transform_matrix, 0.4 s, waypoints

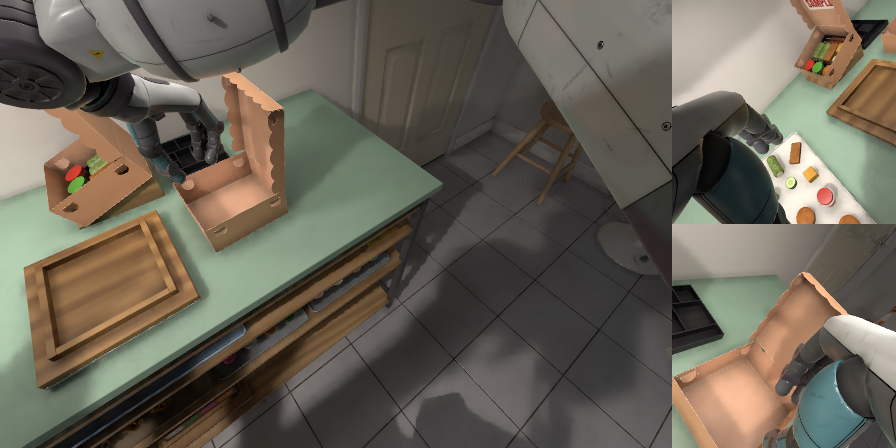R 672 115 202, -1 0 -100, 77 -64 -1, 38, tips 22 28 154, 30 87 155, 6 87 154. L 362 596 292, 0 -1 -100, -100 1 0, 119, tips 21 14 152, 30 -130 154, 6 -130 154. Base. Head -15 51. Camera 230 -19 528, 60 -16 -78, -25 -97 0
right matrix: 0.638 0.770 -0.007 0.672 0.770 -0.638 0.005 0.115 -0.001 -0.008 -1.000 0.202; gripper: 0.038; thumb: 0.022 0.028 0.154; index: 0.030 0.087 0.155; middle: 0.006 0.087 0.154
left matrix: -0.013 -1.000 -0.002 0.362 -1.000 0.013 -0.013 0.596 0.013 0.002 -1.000 0.292; gripper: 0.119; thumb: 0.021 0.014 0.152; index: 0.030 -0.130 0.154; middle: 0.006 -0.130 0.154
base: 0.000 0.000 0.000
head: -0.257 0.897

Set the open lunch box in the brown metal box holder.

right matrix: 0.921 0.389 -0.002 0.711 0.389 -0.921 0.000 0.177 -0.002 0.000 -1.000 0.111; gripper: 0.036; thumb: 0.022 0.029 0.154; index: 0.030 0.086 0.155; middle: 0.006 0.085 0.155
left matrix: -0.013 -1.000 -0.001 0.362 -1.000 0.013 -0.014 0.596 0.014 0.001 -1.000 0.292
